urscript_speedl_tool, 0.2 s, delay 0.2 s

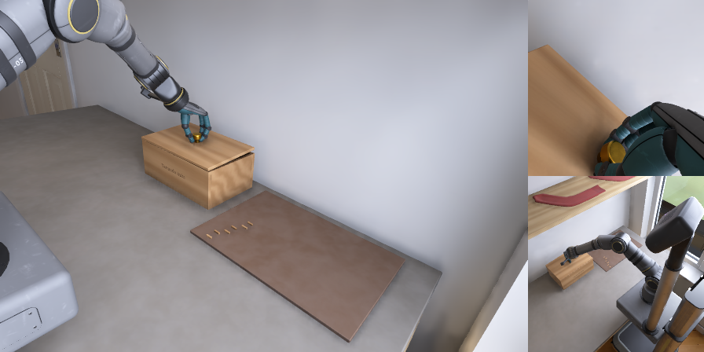R -156 339 848, 7 100 1, 76 -6 64, 12, tips 13 26 104, 18 53 106, 4 48 105. Base. Camera 472, 4 46 89, 100 -9 0

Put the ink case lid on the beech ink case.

speedl(in_tool([-0.001, 0.003, 0.003, 0.00, 0.00, 0.00]), a=5)
rq_move(255)
set_thumb([0.000, 0.000, 0.000])
set_index([0.000, 0.000, 0.000])
set_middle([0.000, 0.000, 0.000])
set_base([0.000, 0.000, 0.00])
